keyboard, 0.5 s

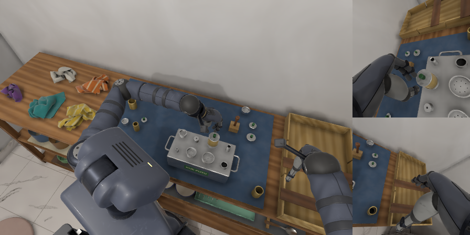R 393 670 290, 0 100 0, 65 0 76, 96, tips 15 -12 123, 21 106 124, 4 106 125, -13 107 122, -28 104 102. L 147 794 513, 0 100 0, -95 0 -30, 18, tips 15 -30 125, 24 -63 125, 6 -63 125, -10 -43 56, -22 -42 51. Base. Camera 1029, -1 81 59, 100 1 0

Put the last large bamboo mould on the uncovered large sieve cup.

L> a93 f16 w69 q6 z43 thumb 0 12 0 index 0 -13 0 middle 0 -14 0 ring 0 2 5 little 0 1 7
